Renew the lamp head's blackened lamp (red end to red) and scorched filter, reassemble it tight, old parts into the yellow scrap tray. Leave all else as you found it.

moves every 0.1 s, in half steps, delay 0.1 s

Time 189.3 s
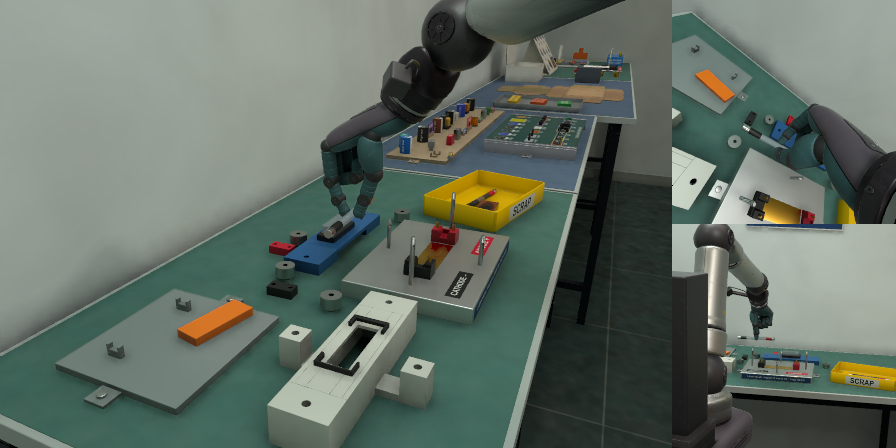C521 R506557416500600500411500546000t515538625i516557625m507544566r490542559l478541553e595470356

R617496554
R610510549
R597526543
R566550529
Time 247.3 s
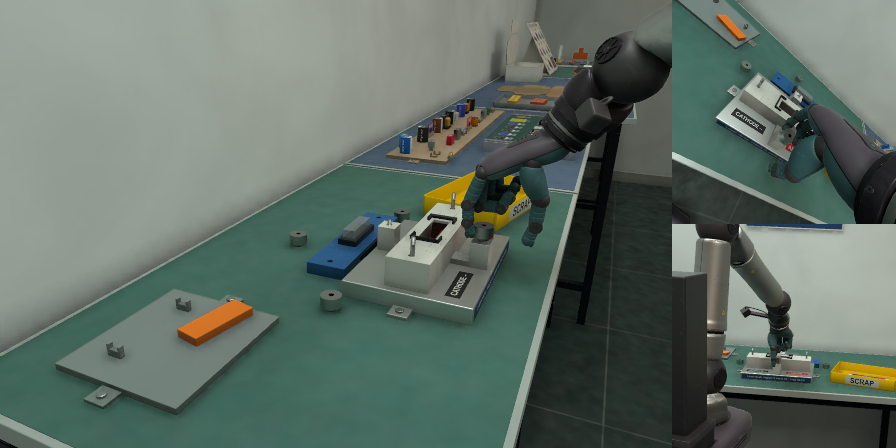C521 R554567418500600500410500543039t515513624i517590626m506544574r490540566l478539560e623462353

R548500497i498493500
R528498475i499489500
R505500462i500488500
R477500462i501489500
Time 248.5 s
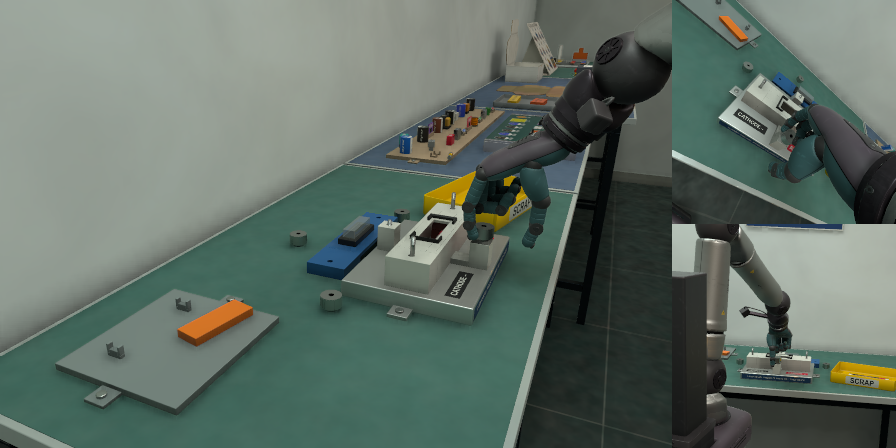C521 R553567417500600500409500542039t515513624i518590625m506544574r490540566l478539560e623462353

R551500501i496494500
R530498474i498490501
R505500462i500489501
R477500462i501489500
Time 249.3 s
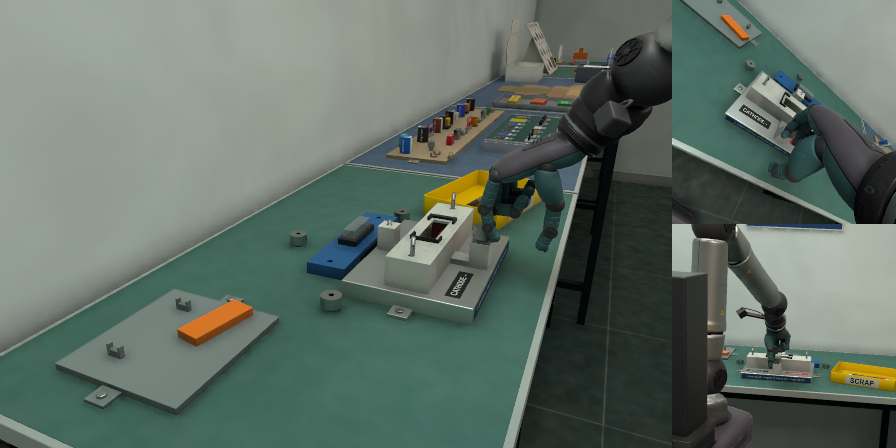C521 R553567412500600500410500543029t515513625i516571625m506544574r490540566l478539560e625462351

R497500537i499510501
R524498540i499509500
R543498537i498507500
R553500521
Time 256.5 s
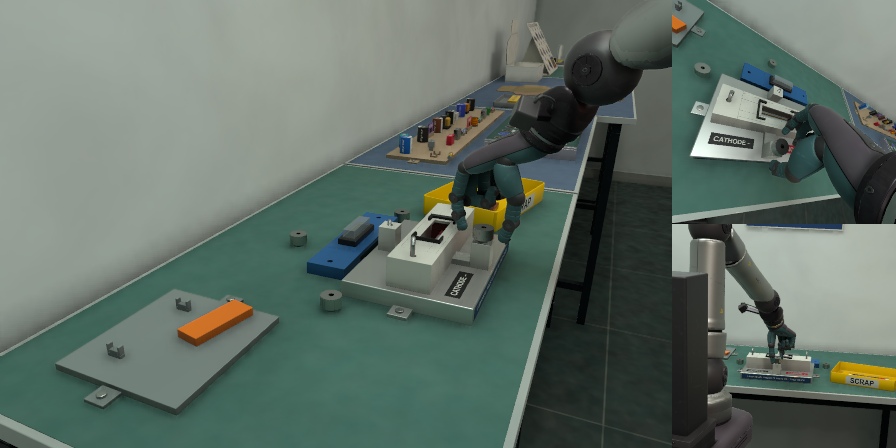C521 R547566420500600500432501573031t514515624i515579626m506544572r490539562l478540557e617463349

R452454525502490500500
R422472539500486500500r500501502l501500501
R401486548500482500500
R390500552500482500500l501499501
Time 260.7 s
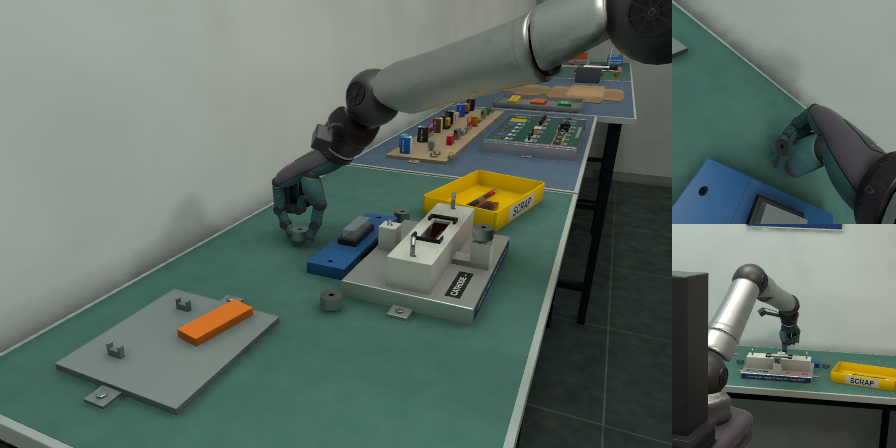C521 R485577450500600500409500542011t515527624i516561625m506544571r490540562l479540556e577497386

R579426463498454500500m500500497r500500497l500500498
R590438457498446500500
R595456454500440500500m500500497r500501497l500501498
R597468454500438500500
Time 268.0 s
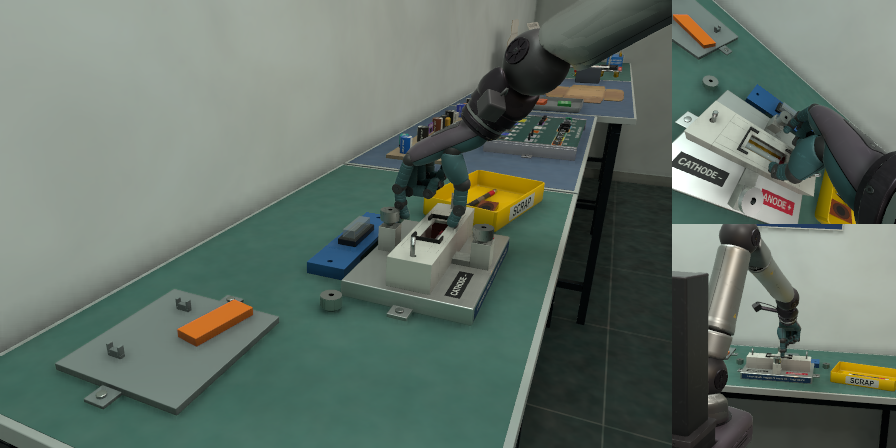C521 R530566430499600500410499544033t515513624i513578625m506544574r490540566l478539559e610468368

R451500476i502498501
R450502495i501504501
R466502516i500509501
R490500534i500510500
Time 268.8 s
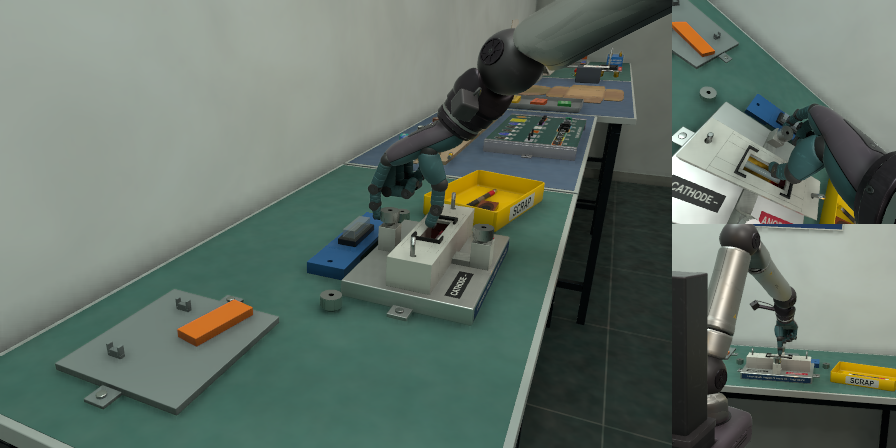C521 R526566433500600500410500543040t515513624i516592625m506544574r490540566l478539559e607470371

R540500485i498489501
R516500467i499486501
R487500460i500488500
R463500464i502491500
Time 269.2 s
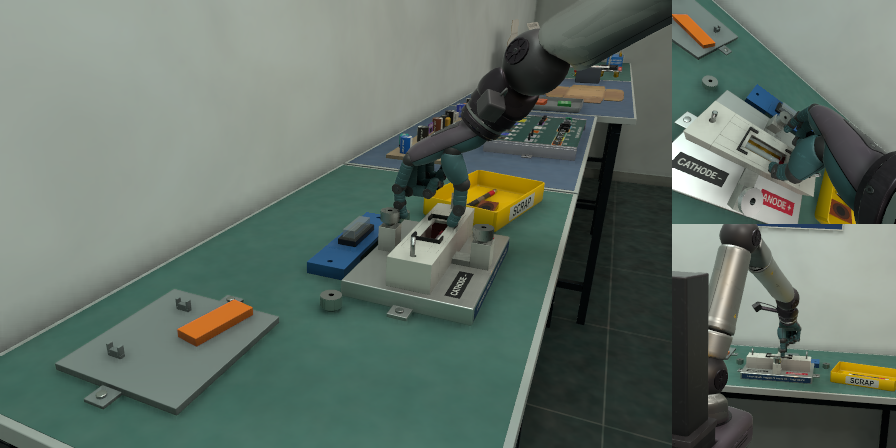C521 R531566431499600500410499544035t515513624i513582626m506544574r490540566l478539559e610468369

R451500476
R452502494i501503500
R468500516i500508500
R490500532i500510500
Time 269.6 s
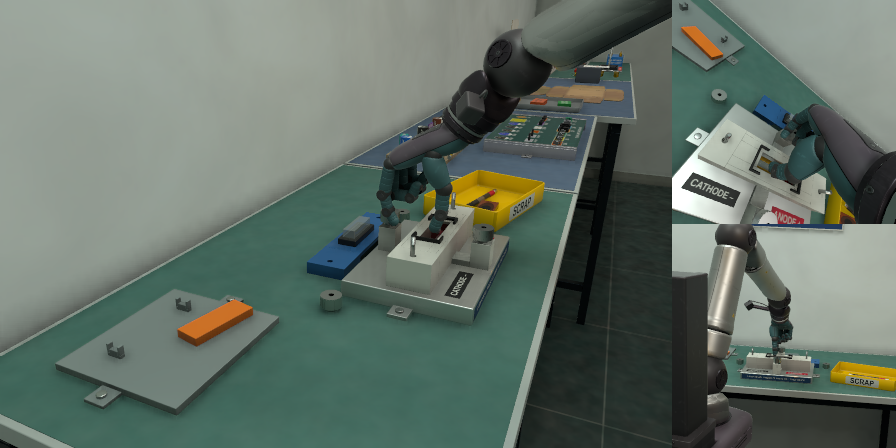C521 R522567427500600500410500543029t515513624i516572625m506544574r490540566l478539559e606469368

R515498540i499510501
R538498540i498510501
R553498533i498507500
R557500512
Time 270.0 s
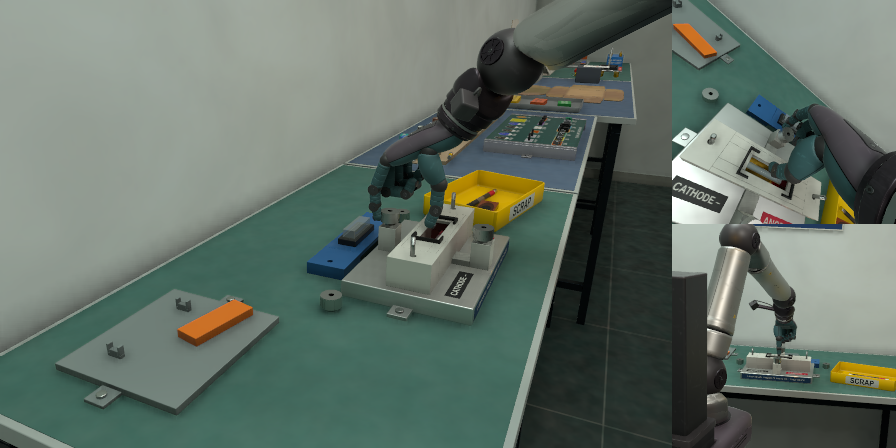C521 R526566433500600500410500543040t515513624i516593625m506544574r490540566l478539559e607470371

R540500485i498489500
R516498465i499488500
R487500462i499489500
R463500464i501492500
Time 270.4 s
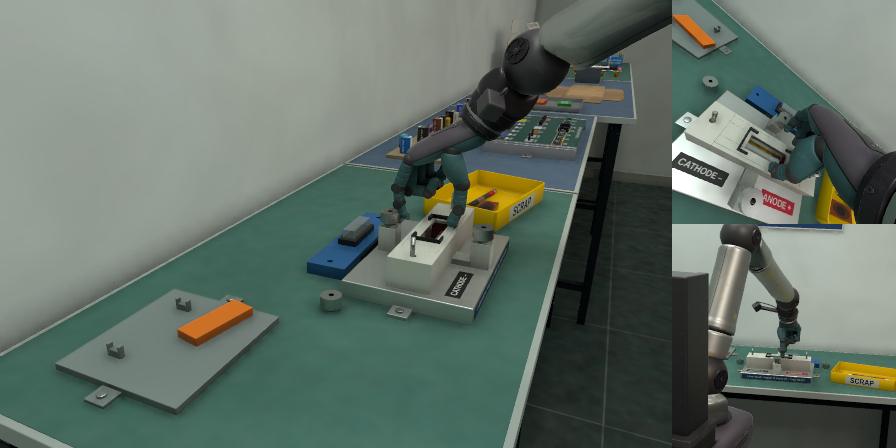C521 R530566430500600500410499544034t515513624i513580625m506544574r490540566l478539559e611468368

R451502478
R450502495i501503501
R468502516i500508502
R490500532i500510502
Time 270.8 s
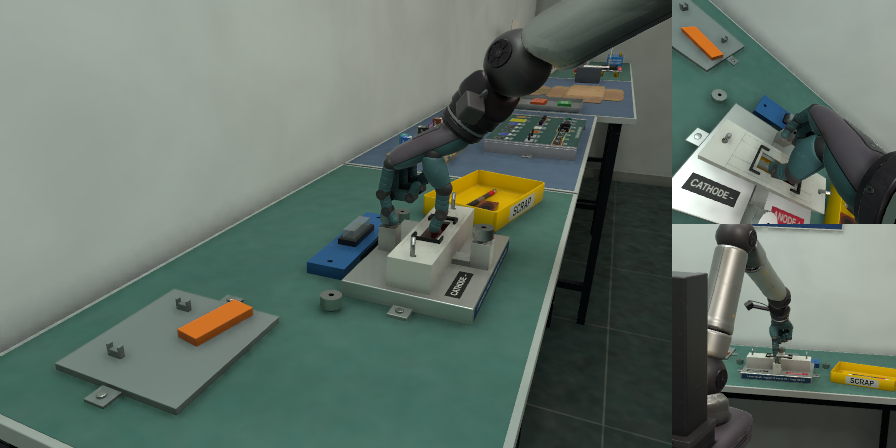C521 R522566427500600500410500543030t515513624i516573625m506544574r490540566l478539559e606469369

R515500538i499510501
R538498540i498510500
R552500531i498506499
R557500510i498496499
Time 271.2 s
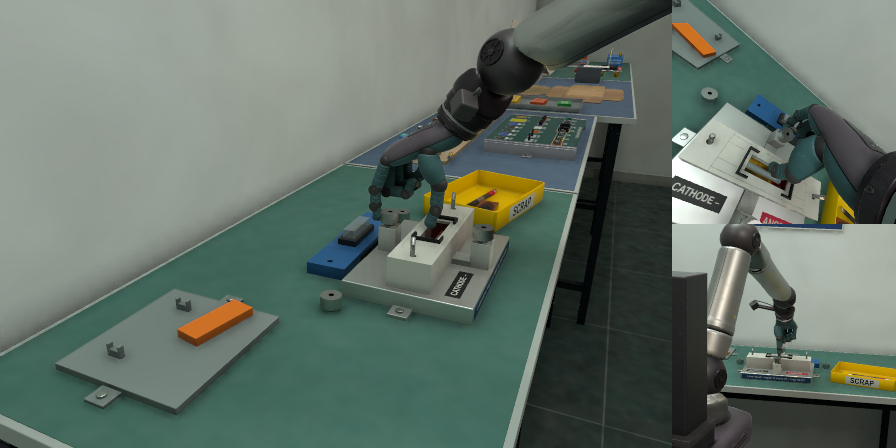C521 R524566432500600500410500543039t515513624i516591626m506544574r490540566l478539559e606470371

R540500485i499490500
R516498467i500488500
R487500462i500489500
R463500464i501494500
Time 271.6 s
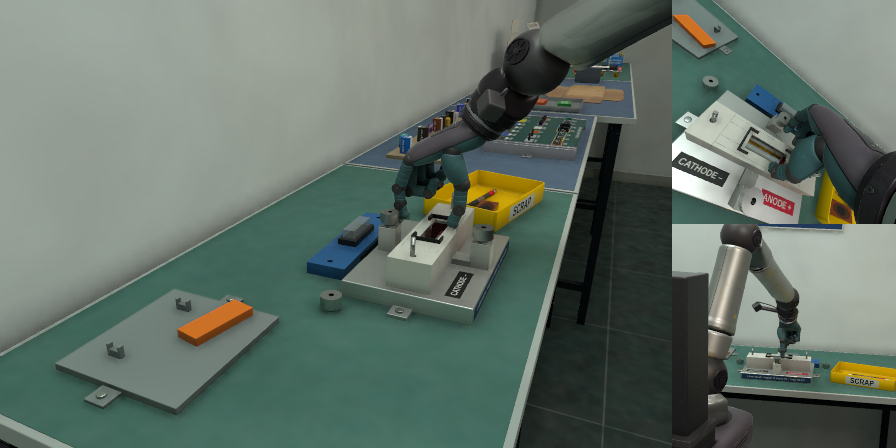C521 R530566430500600500410500544033t515513624i513579625m506544574r490540566l478539559e611468369

R453500478
R452502494i501503501
R455498522i500508501
R460496548i500509501e458522524
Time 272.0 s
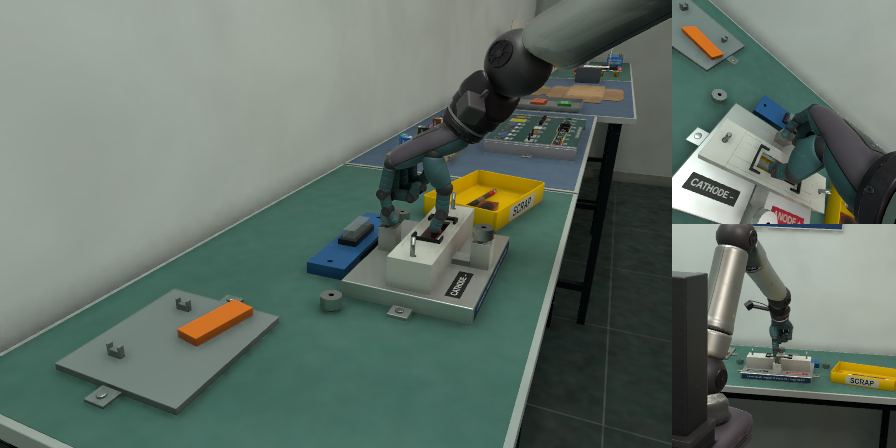C521 R523566427500600500410500543030t515513624i516572625m506544574r490540566l478539559e607469368

R470492550i499510501e465520522
R484494533i499508500
R496496511i499502500
Ri500499499
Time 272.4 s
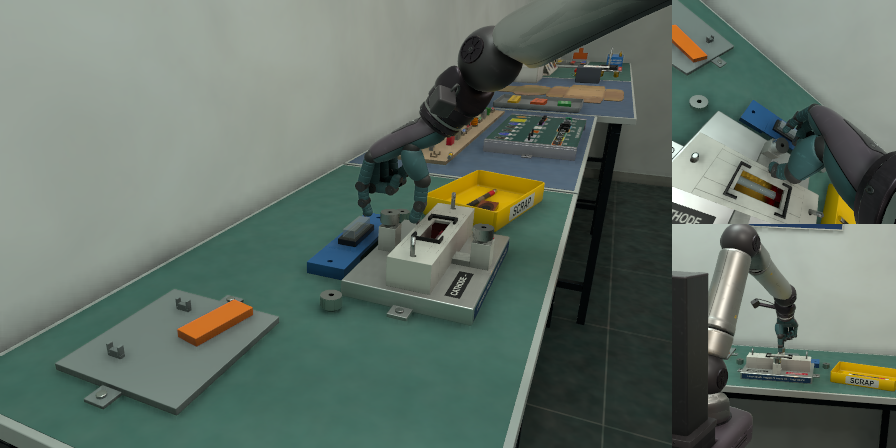C521 R518566434500600500410500543035t515513624i515583626m506544574r490540566l478539559e601472372

Ri500498500
Ri500498500
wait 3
R502500500500466500500
R502502500500432500500
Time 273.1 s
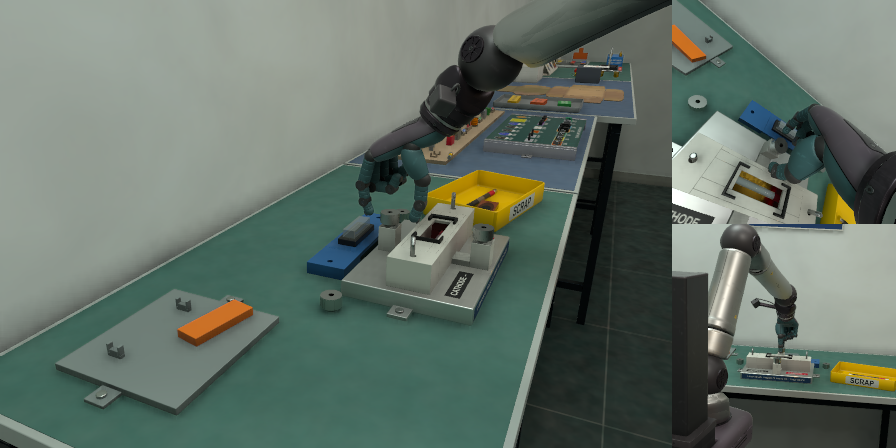C521 R518566434500600500410500543034t515513624i515580625m506544574r490540566l478539559e602472373

R502502502500408500500
R502500502500400502500
R502498500500398502500
R502500500498400500500
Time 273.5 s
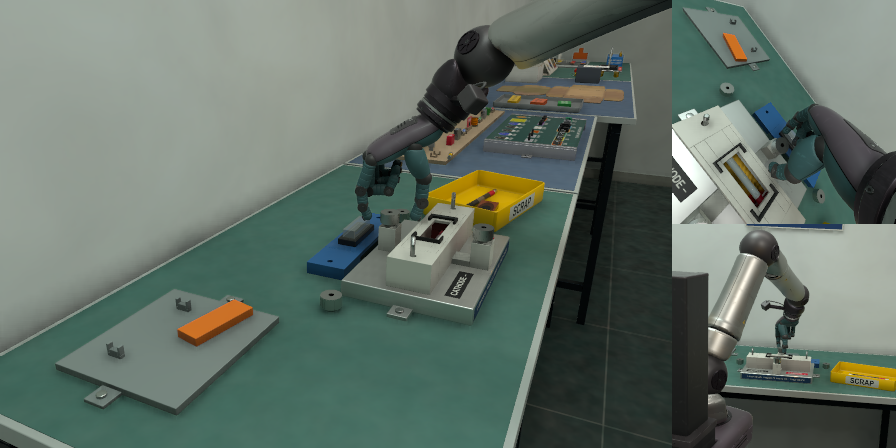C521 R518566434501600500400501499034t515513624i515580625m506544574r490540566l478539559e606477385

R502500500498400500500
R502502500498406500500
R502500500498434500500
hold
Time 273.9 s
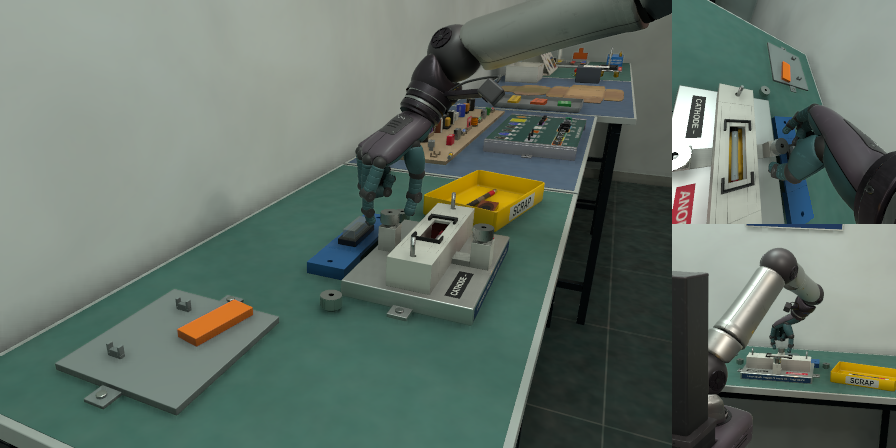C521 R518566434500600500422500437034t515513624i515580625m506544574r490540566l478539559e602491401

R504498497500490500500
hold
R502500500
R500500500500494500500t500505500i500495500
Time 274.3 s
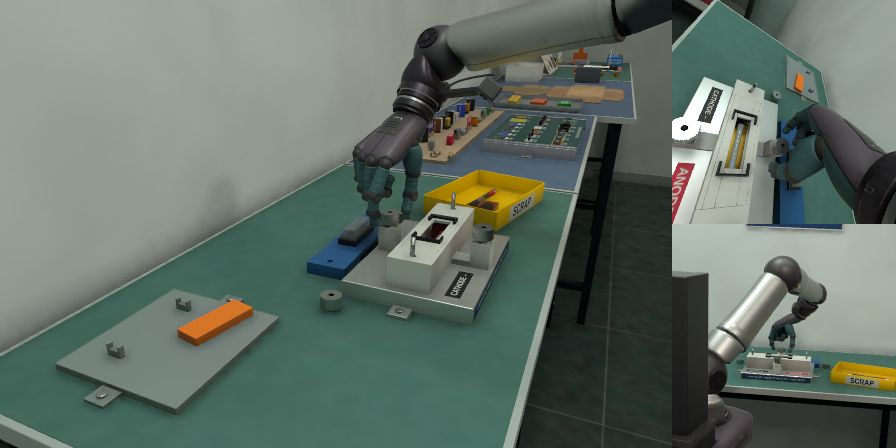C521 R518566434500600500428500430034t515513624i515580625m506544574r490540566l478539559e601492402

R500500500500466500500
R500500498500434500500i500495500
R500502498500412500500t500504500i500494500
R502502500500408500500
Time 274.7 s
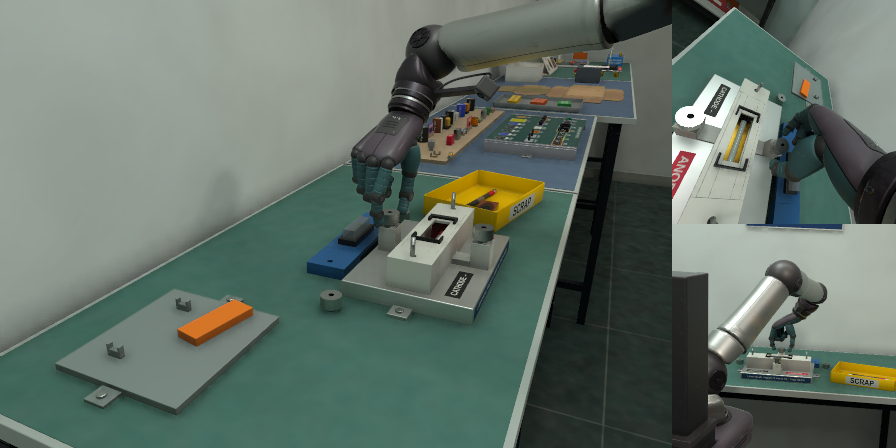C521 R518566434500600500442500419027t515517624i515576625m506544574r490540566l478539559e598497404

R504502499500434498500t500503500i500494500
Rt500503500i500494500
R504498497t500504500i500494500
Rt500504500i500494500
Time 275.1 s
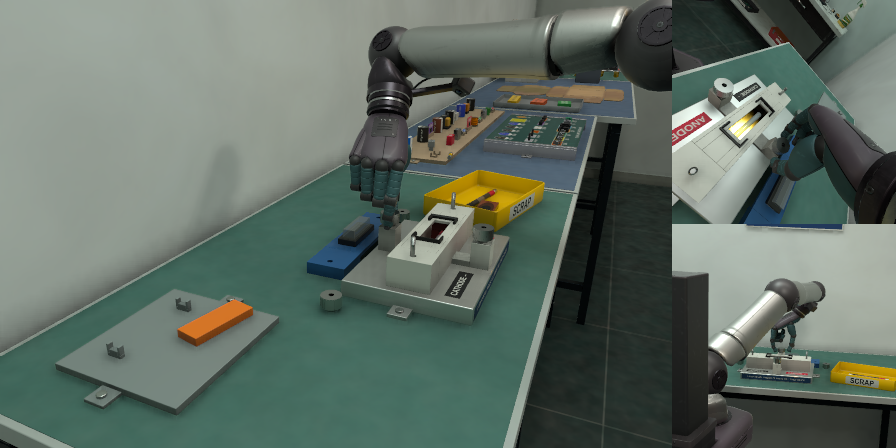C521 R518567434500600500481500402020t515521624i515568626m506544574r490540566l478539559e587509406

R502498498500500500500t500504500i500494500
Rt500504500i500496500
Rt500504500i500499499
Rt500504500i500500499
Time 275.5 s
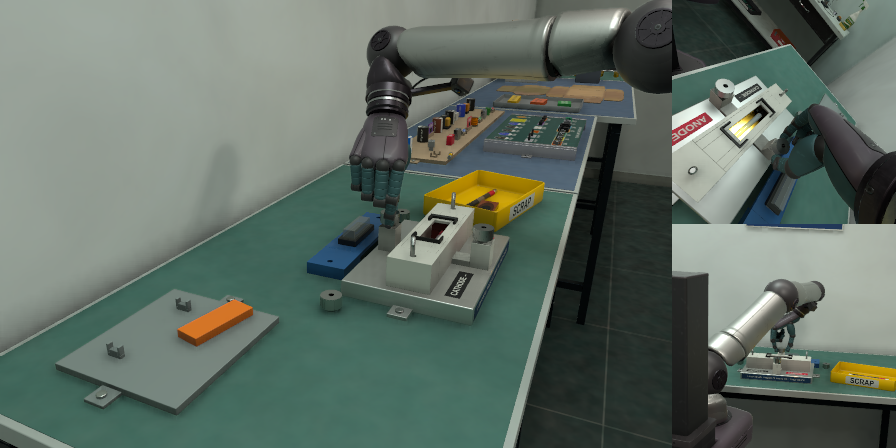C521 R518567434500600500481500402013t515525624i515564626m506544574r490540566l478539559e587509406

Rt500504500
Rt500504500
Rt500502499i501495499
R502498500500506500500t501508498i502489497m500500497r500500498l501500498
R502498500500530500500t501517494i503480493r500500497
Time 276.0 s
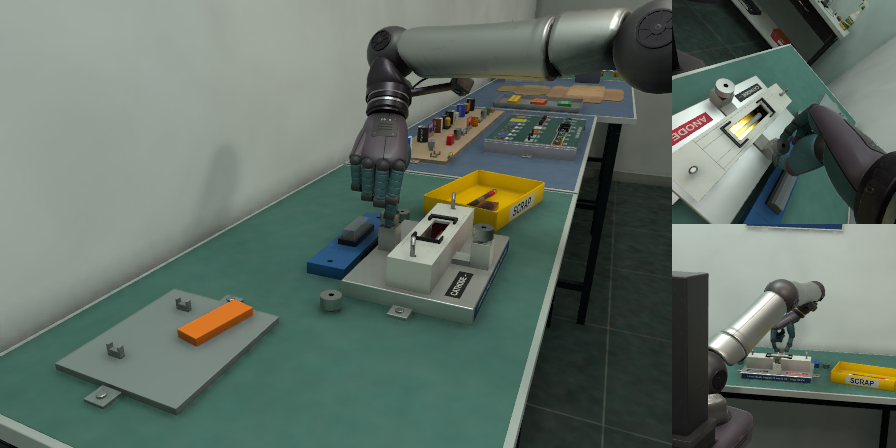C521 R518567434500600500481500402011t515528624i515565625m506544574r490540566l478539559e587509406

R502498500500560500500t503526490i505473489m500500497l501501497
R502498500500580502500m500500497r500500497
R502498500500588502500t503525491m500500497r500500497l501500498e564416472
R502498500500590502500m500500497l500500498
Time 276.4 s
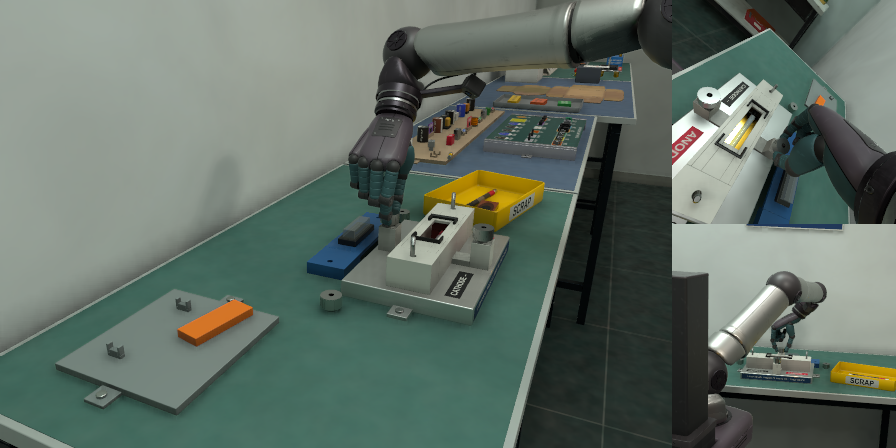C521 R518567434500600500449500414008t515530624i515563625m507544570r490540562l479540556e597497404

R502498500500590500500m500500497r500500497l500500498
R502498502500590500500t503526490m500500497l500500498
R504498501500590500500
R504498499502590502500m500500497r500501497l500501498
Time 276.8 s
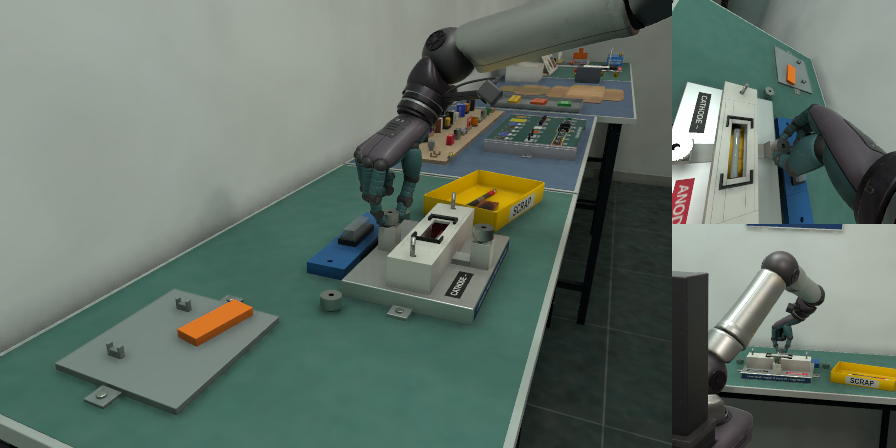C521 R518567434501600499411500454008t515530624i515563625m507544567r490540559l479540554e605484395

R504498499502590502500
R502498500502590500500
R502498502502590500500t504525491m500501498r500501499l500501499
R502498500502590500500
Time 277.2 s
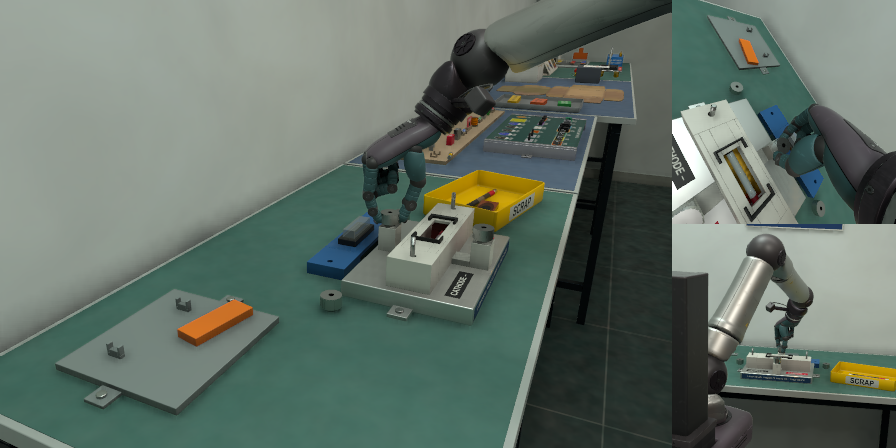C521 R518567434500600499400500507008t515530624i515563625m507544564r490541557l478541552e605475382

R504498499502590500500
R504500499500590500500r500501499
R504500499500590500500
R504500499502590498500
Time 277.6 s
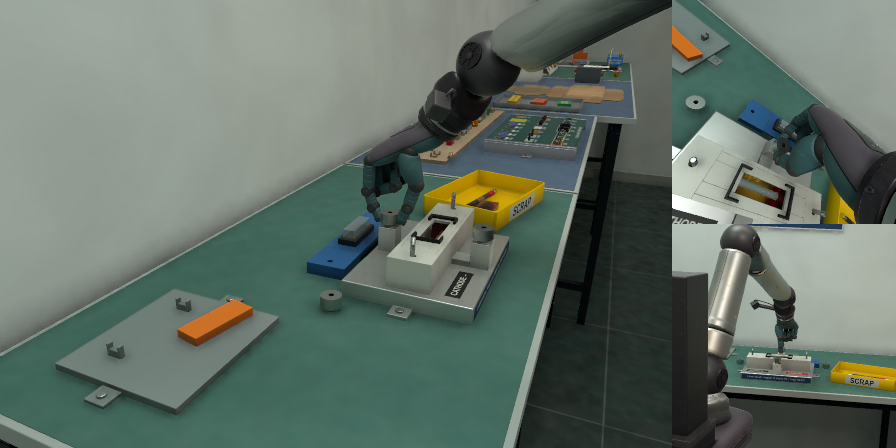C521 R518567434500600499419500558009t514531624i516564625m507545563r490542556l478542551e596472365

R504498501502590498500
R504498501502590498500e395550381
R504498501502588498500t508525491r499501500
R506496501502570498500
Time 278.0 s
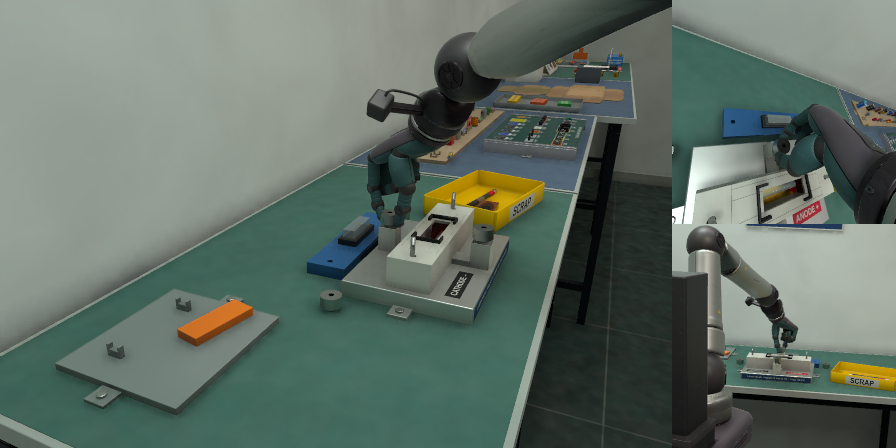C521 R518567434499600499454501589008t511530623i517563625m507545563r490542556l478542551e584476350

R506496501501552496500t511525491
R504498501500494500500
Rt513526490
hold
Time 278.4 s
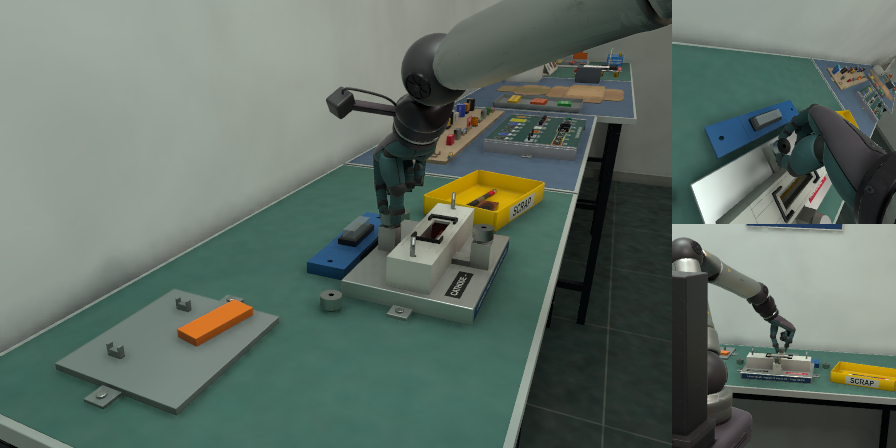C521 R517567434498600499478500598009t510530623i517562625m507545563r490543556l478542551e577480343

hold
hold
R502496500501486496500t510522493i502479492
R502494500501476496500t504508498i500492498
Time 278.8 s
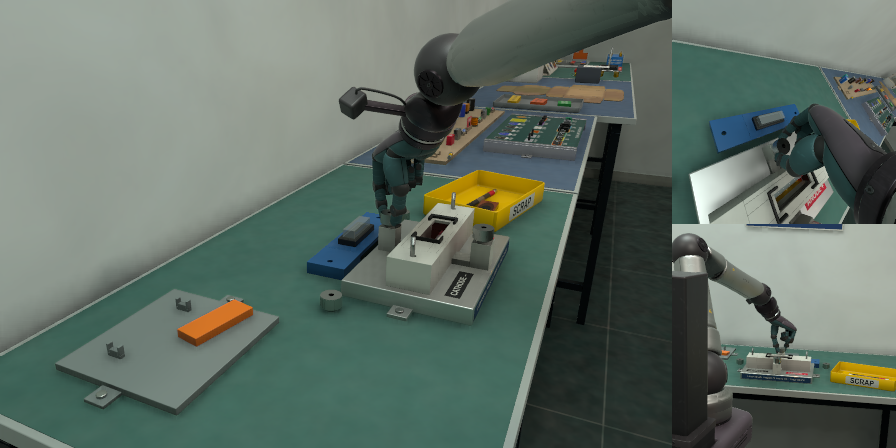C521 R517567434498600499474500596009t511530624i517563625m507545563r490543556l478542551e578480343

R502494500501478496500t500499500i500501500
R502494500502488498500t500497500i501503500
Rt499496500i501505500
Rt501489500i500511500m500499505r500500503l500499503
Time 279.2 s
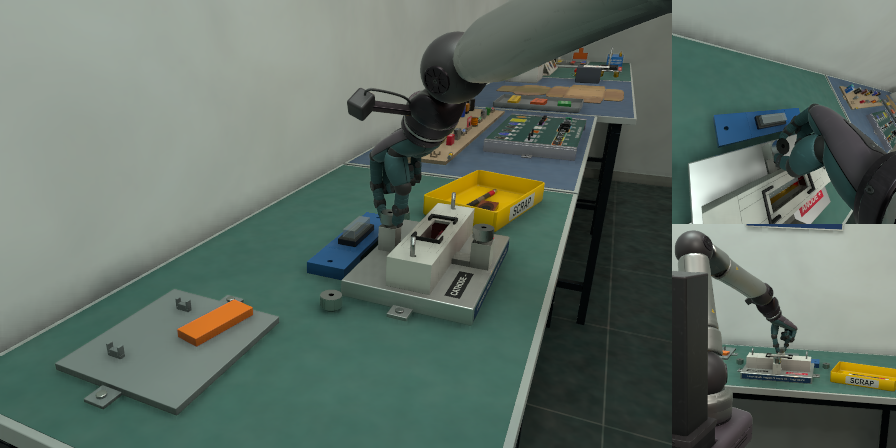C521 R518567434500600500463500593013t512527624i517565625m507545563r490543556l478542551e581478346

R502500500t502491500i498509500m500498507r500499504
Rt503494500m500498507r501497505l501497504
Rm499500506r500498505l501499504
Rm499500504r500500504l501499504
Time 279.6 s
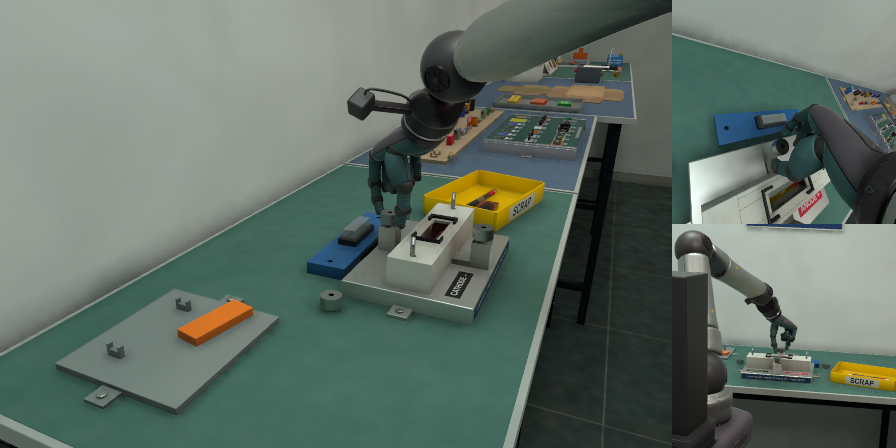C521 R517566434500600500463500593025t514518624i515575625m507543570r490541561l478539555e580478346

R504502499m500501503r500501503
Rm500500502r500500502
Rl500500502
Rr500499501l500500501
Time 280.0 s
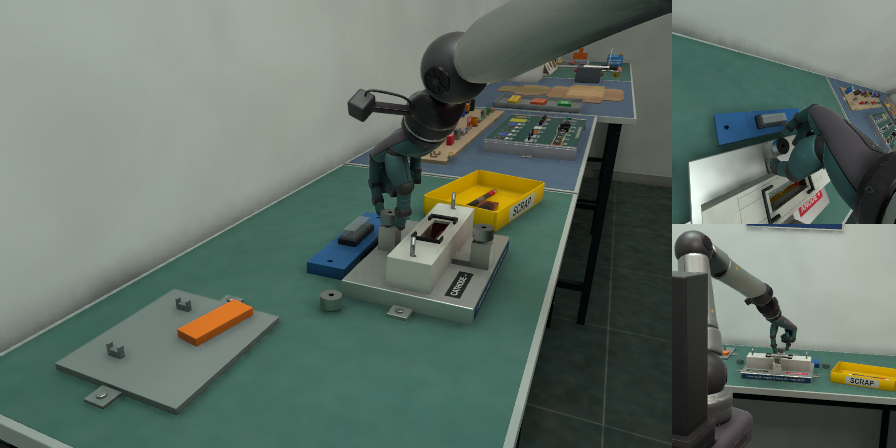C521 R518567434500600500463500593026t514518624i515575625m506543574r490541565l479539559e580478346

Rr500499501
R502498502r500500501
R502486502
R502466502
R493450493500496500500
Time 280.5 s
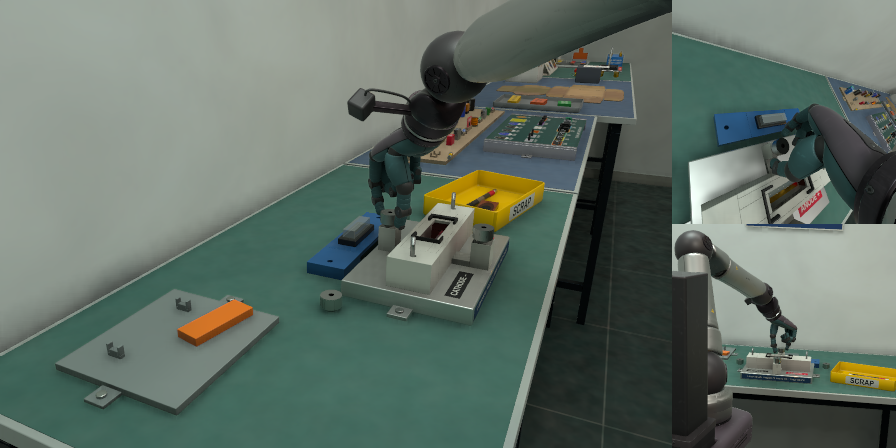C521 R518566434500600500463500593026t514518624i515575625m506543574r490540566l478539559e580478346

R478450478500492500500
R456464457500486500500
R434484437500480500500
R419500423500476500500
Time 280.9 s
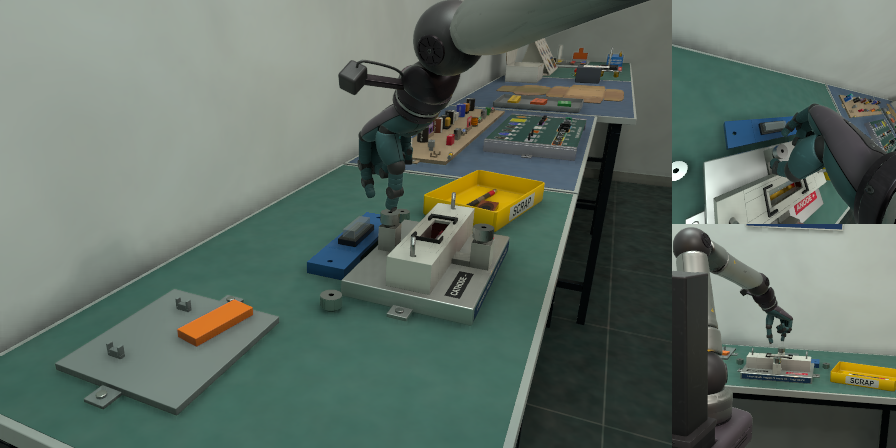C521 R511558428500600500456500590026t514518624i515575625m506543574r490540566l478539559e583476344

R412512418498474500500
R412518418498472500500
R412522418500472500500
R412524418500472502500
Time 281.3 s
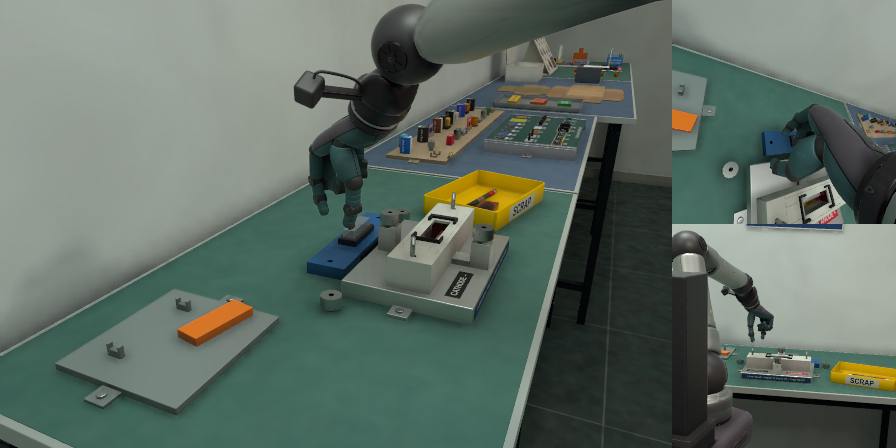C521 R497561415501600500443500582026t514518624i515575625m506543574r490540566l478539559e580478342

R412528418500474502500
R415532422498474502500
R415534422500474500500
R419536423500476500500
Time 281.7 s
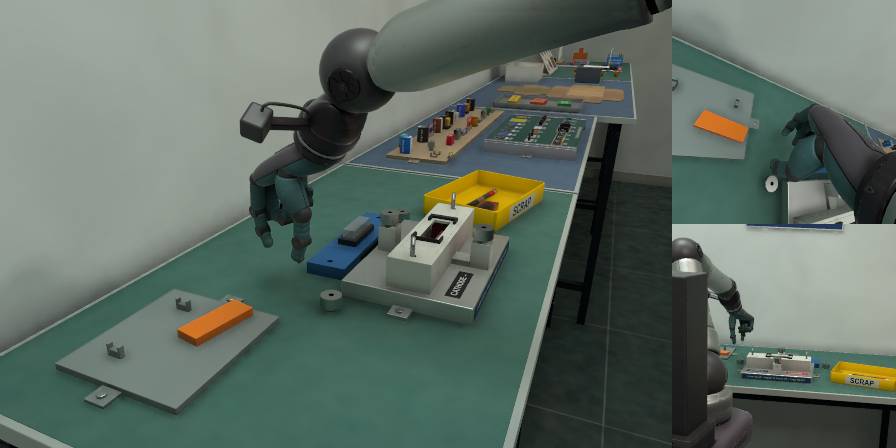C521 R479567399500600500429500571026t514518624i515575625m506543574r490540566l478539559e573485340

R424540428500476500500
R439538442498480502500
R461534462
R480524481498494502500
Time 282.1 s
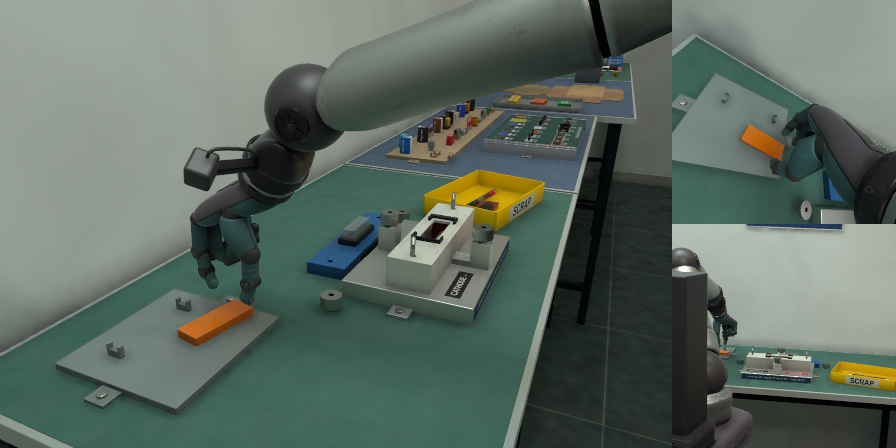C521 R467574389500600500421500562026t514518624i515575625m506543574r490540566l478539559e566491340

R494512491
hold
hold
hold
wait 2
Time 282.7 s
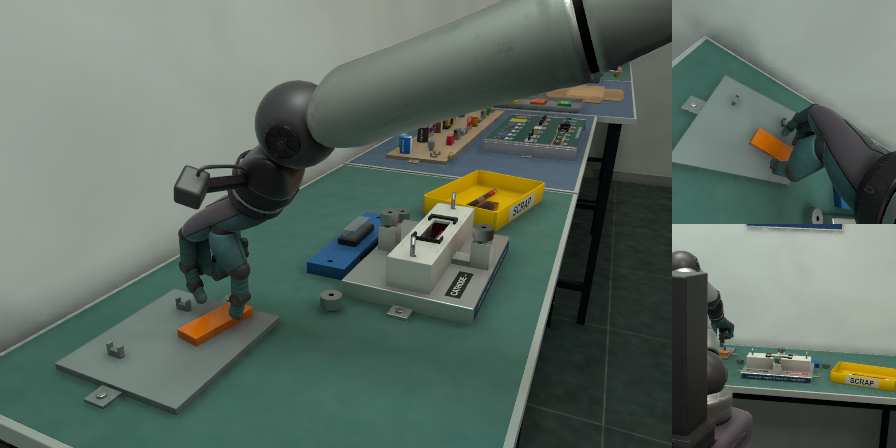C521 R466576388500600500421500561026t514518624i515575625m506543574r490540566l478539559e565492340

hold
hold
hold
R502496502
R502494502
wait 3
R500510500
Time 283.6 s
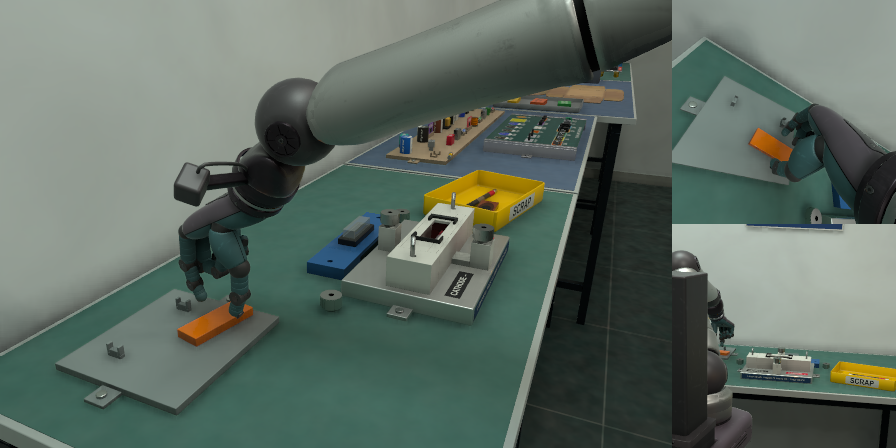C521 R466575388500600500421500561026t514518624i515575625m506543574r490540566l478539559e566492340

R498520500
R498528500
R500522500
R502514502
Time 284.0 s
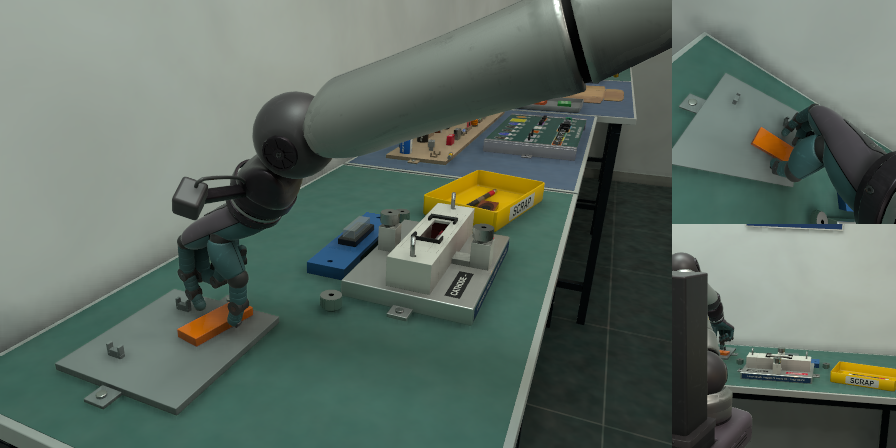C521 R465579388500600500421500561026t514518624i515575625m506543574r490540566l478539559e564494340

hold
hold
R504498499
hold
hold
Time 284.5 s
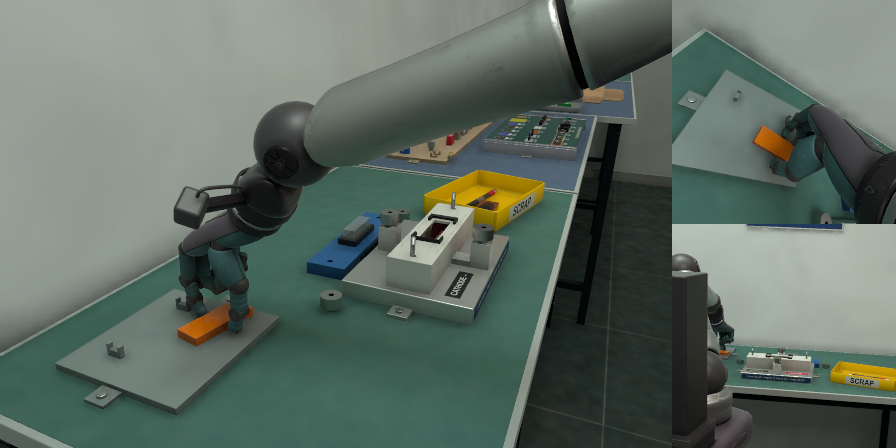C521 R465580388500600500421500561026t514518624i515575625m506543574r490540566l478539559e564494340

hold
R502500500t501504500i500495500
hold
Rt501504500i500495500
R502500502t500504500i500495500
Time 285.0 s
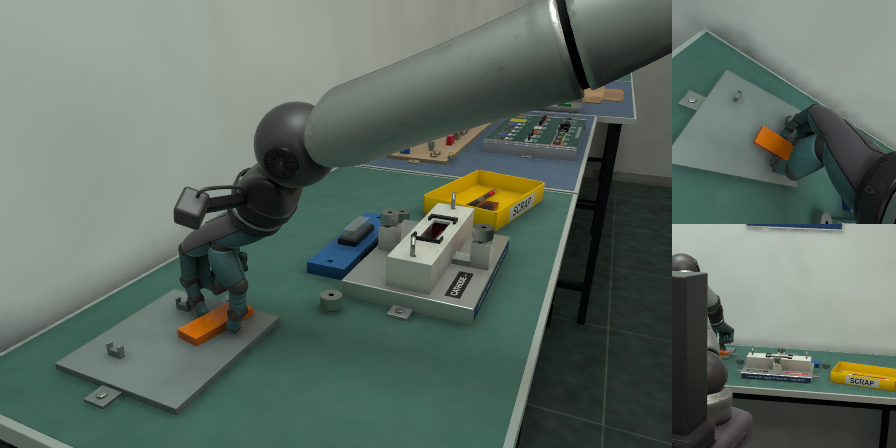C521 R465580388500600500421500561021t515521624i515572625m506543574r490540566l478539559e564494340

Ri500495500
Rt500503500i500495500
Rt500498500i500494500
Rt499500500i500498499
Rt500505499i500494498m500500499r500500499
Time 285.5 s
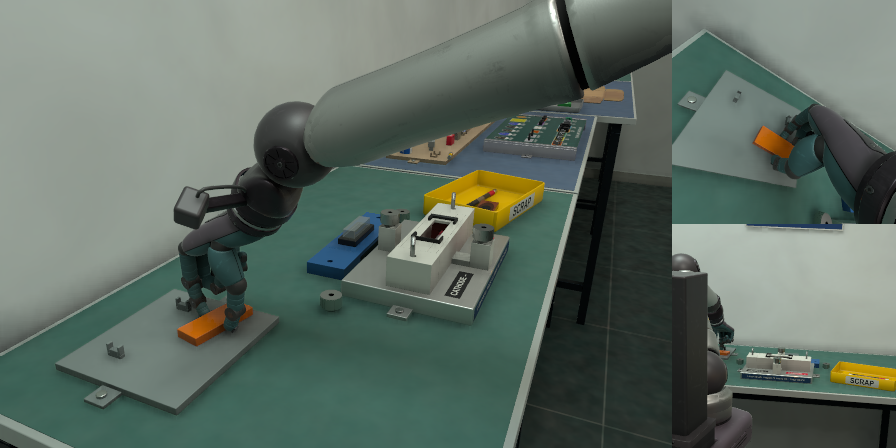C521 R465580388500600500421500561017t515523624i515568626m506543574r490540566l478539559e564494340

Rt501511498i501491497m500500497r500500497l501500497
Rt501513498i501490498
R504496499t501511498m500500497r500500497
R506478501i502489498m500500497r500500497l501501497
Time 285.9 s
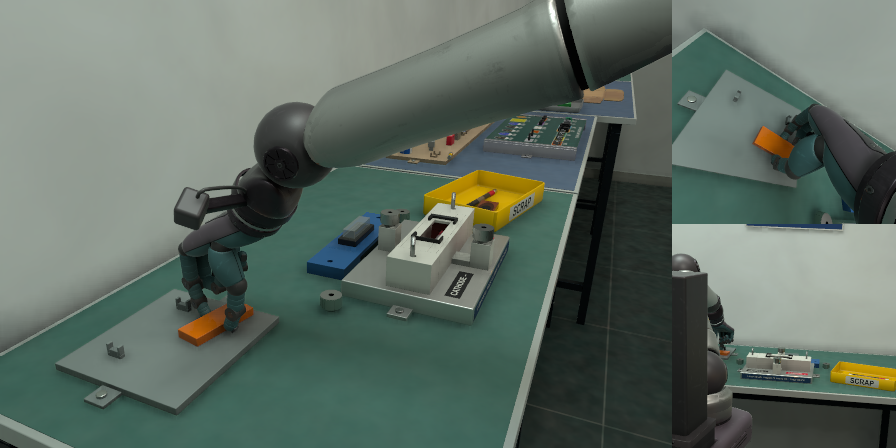C521 R465580388500600500421500561015t515525624i515567625m506543571r490540563l479539557e564494340

R514458508500498500500m500500497
R539438523500496500500m500500497r500500497
R568432541500494500500i501489497m500500497r500500497l500500498
R593436554500492500500
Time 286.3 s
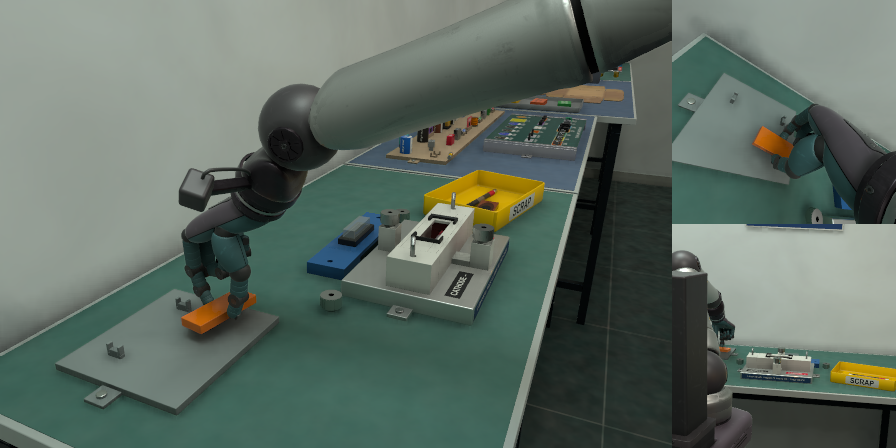C521 R469574390500600500420500560015t515525624i516567626m506544568r490540560l479540554e570487342

R604444560500492500500m500500497r500501497l500500498
R609454564500492500500
R609460566500492500500e580446536
R611464565500490500500m500501498r499501499l500501499e580452536
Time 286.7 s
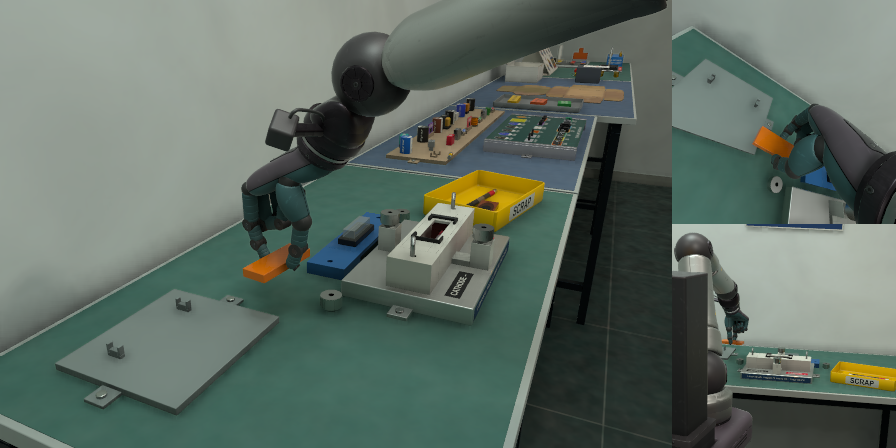C521 R487564400500600500417500556015t515525624i515566625m506544565r490541557l479540552e584476349

R611468565500490500500
R614474567500490500500
R614480567500490500500m500501499r500502499l500501499
R616486568500490500500
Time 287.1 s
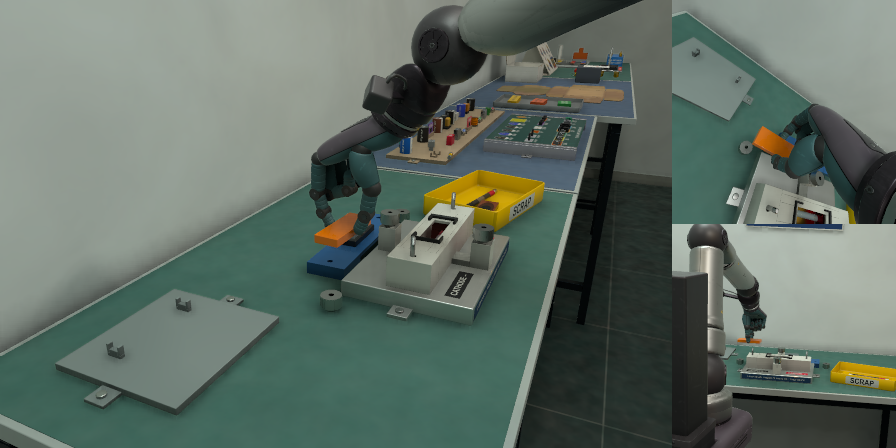C521 R504560410500600500414500551016t515525624i515566625m506545563r490542557l478541551e595470354

R614492567500492500500
R607506564500492498500
R595520556500492498500
R568530539
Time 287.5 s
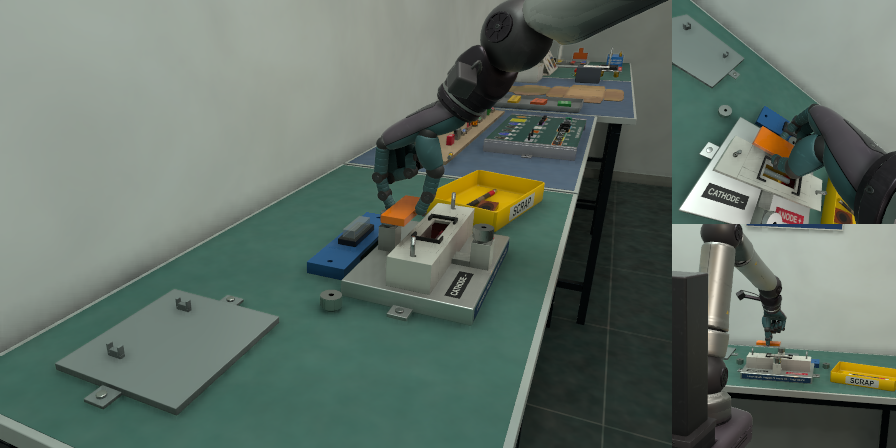C521 R523559422500600500412500547016t515525624i515566625m506545562r490543556l478542551e607466359

R541530523500496500500
R518522507
hold
hold
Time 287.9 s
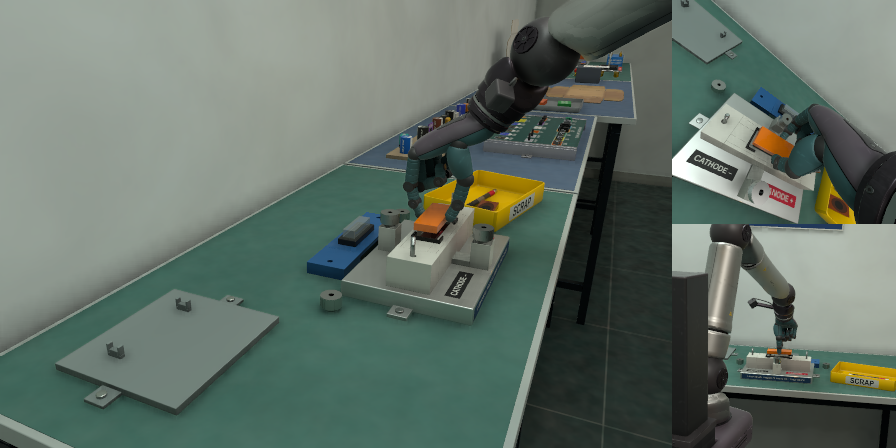C521 R532564427500600500410500544016t515525624i515566625m506545562r490543556l478542551e610466364

R502498500
hold
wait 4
R500498498
hold
